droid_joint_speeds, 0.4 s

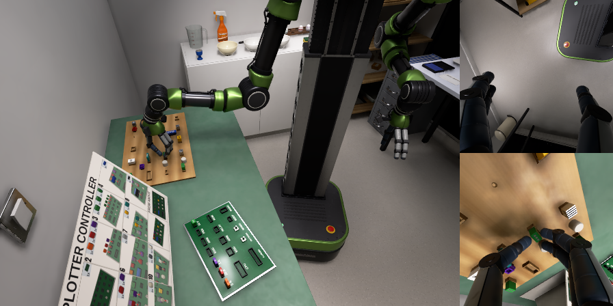R joints 71 9 93 -6 -75 -149, 259 -661 890, 19 20 -96, 13 97 22, 14, tips 0 -16 145, 12 15 147, -12 15 147. L joints 0 -52 138 0 -105 -1, 163 220 893, 37 0 -93, -93 0 -37, 126, tips 0 75 145, 12 -74 147, -12 -74 147. Torso joints 705. Base. Camera 970 -267 1594, -71 -12 -69, -13 99 -4

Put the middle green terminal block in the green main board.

[0.00, 0.00, -0.01, 0.00, 0.01, 0.00, 0.98, 0.000, 0.010, 0.000, 0.000, -0.013, 0.000, 0.000, -0.015, 0.000, 0.00, 0.00, 0.00, 0.00, 0.00, 0.00, 0.00, 0.000, 0.000, 0.000, 0.000, 0.000, 0.000, 0.000, 0.000, 0.000, 0.000, 0.000, 0.000, 0.000]
